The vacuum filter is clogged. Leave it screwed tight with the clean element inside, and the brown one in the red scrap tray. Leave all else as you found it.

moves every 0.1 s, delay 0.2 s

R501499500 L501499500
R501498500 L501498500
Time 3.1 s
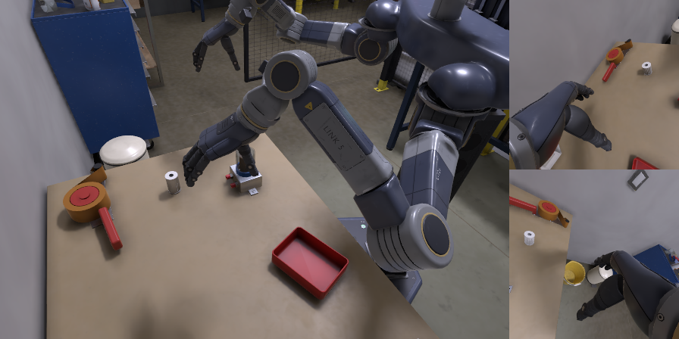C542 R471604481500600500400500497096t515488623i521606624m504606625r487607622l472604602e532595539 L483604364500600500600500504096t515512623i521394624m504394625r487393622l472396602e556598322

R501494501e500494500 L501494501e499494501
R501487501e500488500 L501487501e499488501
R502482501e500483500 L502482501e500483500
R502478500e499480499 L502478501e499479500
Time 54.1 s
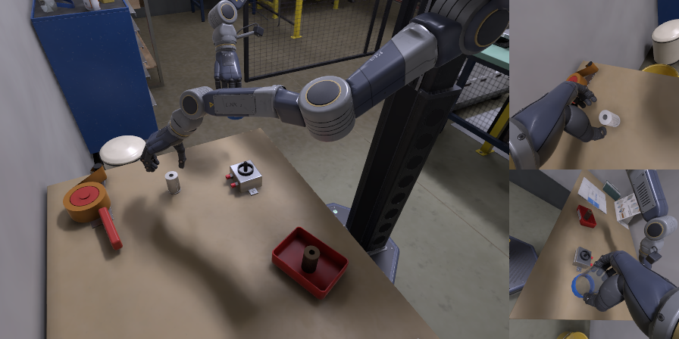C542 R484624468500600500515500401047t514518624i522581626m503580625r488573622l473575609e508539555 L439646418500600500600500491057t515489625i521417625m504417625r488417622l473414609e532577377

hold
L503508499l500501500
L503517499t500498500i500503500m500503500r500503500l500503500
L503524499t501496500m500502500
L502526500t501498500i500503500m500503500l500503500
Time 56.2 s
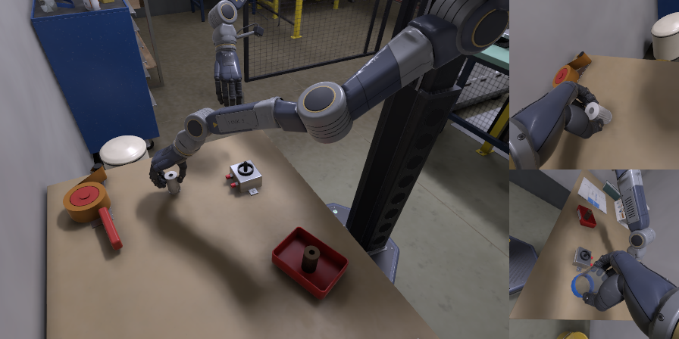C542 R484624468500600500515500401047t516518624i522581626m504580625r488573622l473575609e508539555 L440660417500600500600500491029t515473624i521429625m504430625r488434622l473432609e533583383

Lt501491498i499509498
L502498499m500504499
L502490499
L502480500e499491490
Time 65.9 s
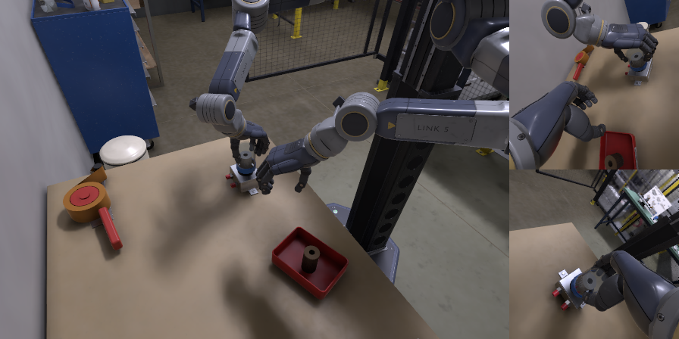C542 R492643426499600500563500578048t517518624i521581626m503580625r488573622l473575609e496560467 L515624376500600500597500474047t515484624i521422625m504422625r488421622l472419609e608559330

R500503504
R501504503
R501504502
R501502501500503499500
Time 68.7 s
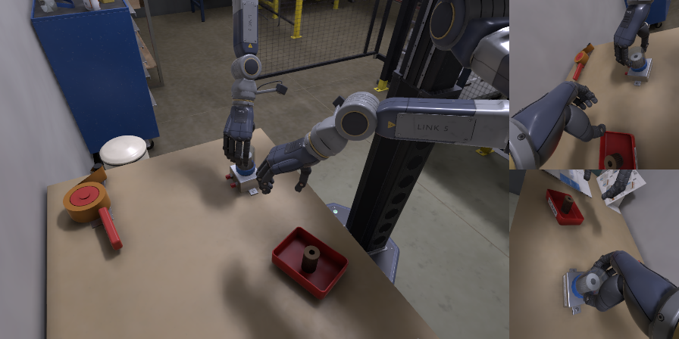C542 R492646428500600500484500401047t514517624i521580625m504580625r488573622l473575609e488531497 L515624376500600500597500474047t515484624i521422625m504422625r488421622l472419609e608559330

R502501500500507500500
R502501500500508500500t507541485i499475495
R502501500500508500500e499503499
R502501500500511500500
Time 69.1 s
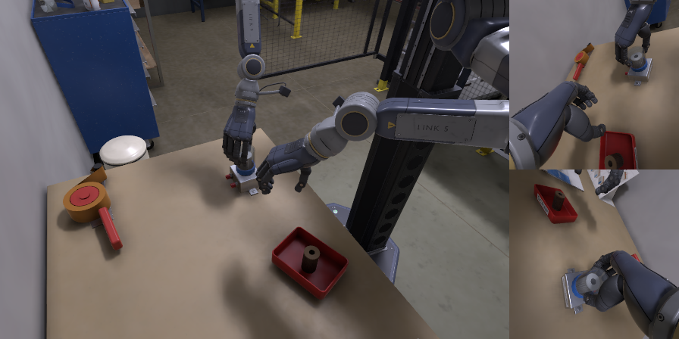C542 R492646428500600500475500403048t514517624i521580625m504580625r488573622l473575609e488531496 L515624376500600500597500474047t515484624i521422625m504422625r488421622l472419609e608559330

R502501499499527499500e499511494
R502501498499544500500e496528499
R503501499500552500500e495552506
R502502499501554500500e499565503
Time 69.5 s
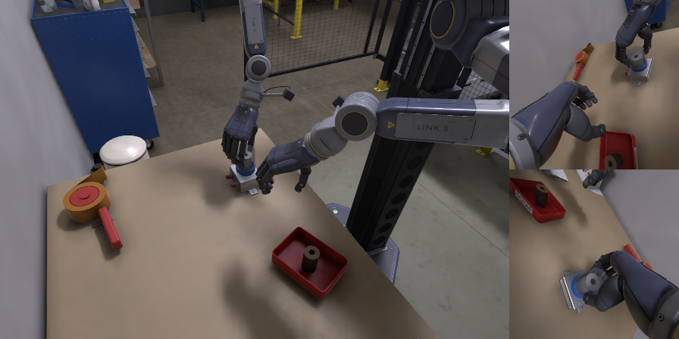C542 R492646428500600500451500413047t515517624i522580625m504579625r488573622l473575609e487533495 L515624376500600500597500474047t515484624i521422625m504422625r488421622l472419609e608559330

R502502500501554499500
R502502500500555500500e509542472
R502502499500555500500
R502502499501554500500e514528466
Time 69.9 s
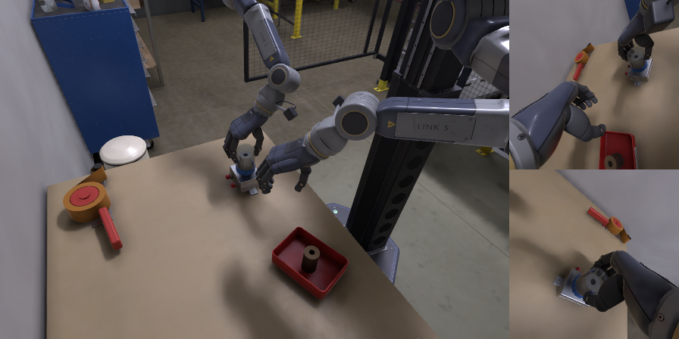C542 R493646427500600500404500473047t515517624i522580626m504579625r488573622l473575609e487555495 L515624376500600500597500474047t515484624i521422625m504422625r488421622l472419609e608559330

R501502499500554500500e515519466
R501502500500551500500
R502502500500532500500
R502501501500512499500
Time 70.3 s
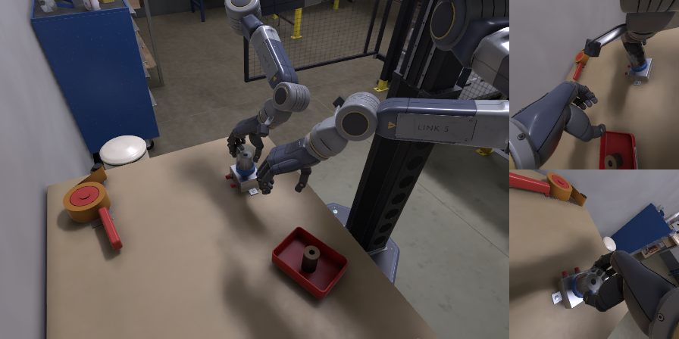C542 R493646427500600500414500551047t515518624i522580626m504580625r488573622l473575609e492567481 L515624376500600500597500474047t515484624i521422625m504422625r488421622l472419609e608559330

hold
hold
R501499501500500500500
hold
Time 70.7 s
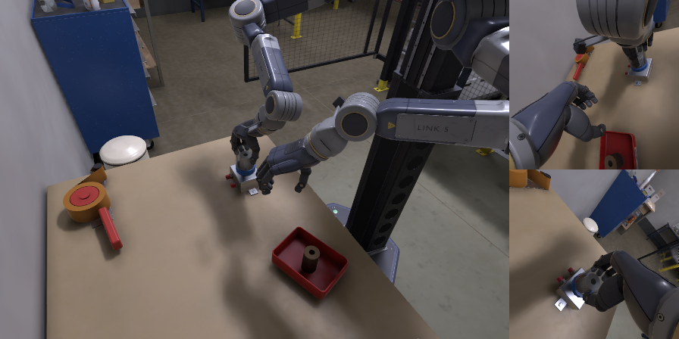C542 R493646427500600500432500573047t516518624i522581626m504580625r488573622l473575609e495570477 L515624376500600500597500474047t515484624i521422625m504422625r488421622l472419609e608559330

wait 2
R501501501t502526494i499484498m501491498
R501502500499499500500t500504500i500497500m500498500
Rt500499500i500501500m500501500r500501500l500501500
R501501500500495500500t500498500i500502500m500502500r500503500l500503500
R501501500500476500500t500497500i500503500m500503500r500505500l500505500
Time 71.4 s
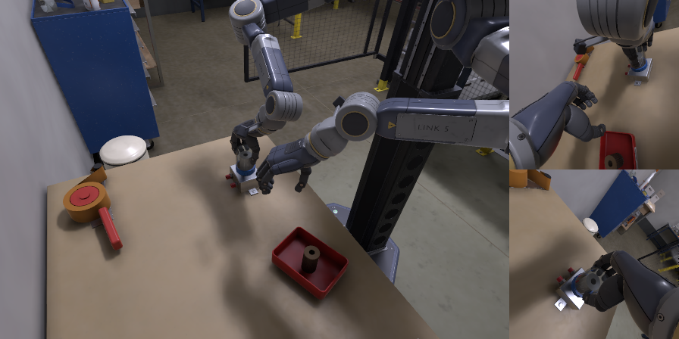C542 R493646427500600500432500573049t516517624i522582626m504580625r488573622l473575609e495570477 L515624376500600500597500474047t515484624i521422625m504422625r488421622l472419609e608559330

R500501501500457500500t500492500i500505500m500506500r500509500l500509500e488483519
R501500502500448500500t499491500i499506500m501507500r500509500l500506500e485475525
R501499502500447500500t499495500i499503500m501505500l500504500e485471529
R501498502499447500500i499499500m501499500l500503500
